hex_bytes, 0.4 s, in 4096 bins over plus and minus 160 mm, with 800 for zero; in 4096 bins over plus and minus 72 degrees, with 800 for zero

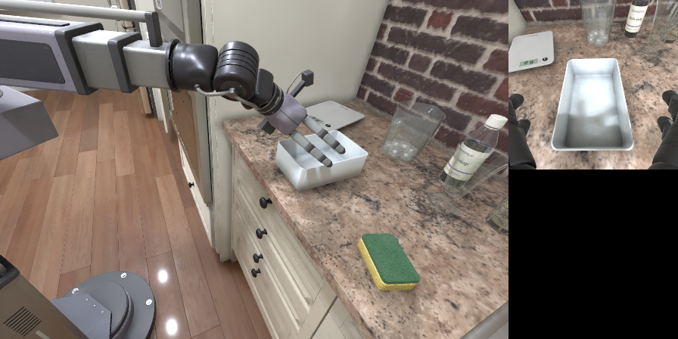R 152 285 494, 70 64 33, 41 1 -91, 126, tips 19 -93 134, 18 93 134, -18 93 134, -18 -93 134. Camera 1313, 4 63 78, 100 -7 0

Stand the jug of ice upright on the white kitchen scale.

AC28AEB3B81080E7E7000800800800800800800800800800800800800
